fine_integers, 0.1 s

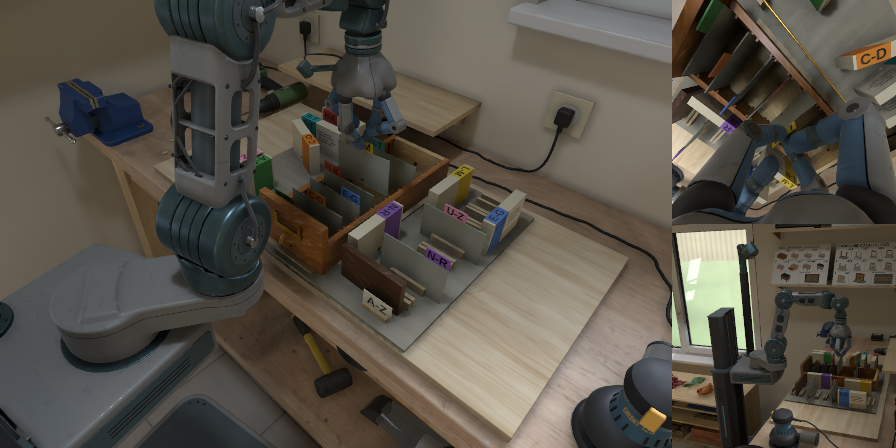R 531 -126 179, 0 -7 -100, 99 -15 1, 0, tips 0 -8 157, 21 0 124, 0 8 157, -21 0 124. Base. Camera -105 -494 604, 63 42 -65, 57 -82 2
53136,-12645,17888,23408,20174,-671,0,0,-838,15716,2084,0,12417,0,789,15678,-2084,0,12417,0,0,0

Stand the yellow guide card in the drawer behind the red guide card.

53042,-12815,16663,23490,20247,-557,0,0,-252,15409,2079,0,12485,0,-253,15090,-2079,0,12485,2,0,-2
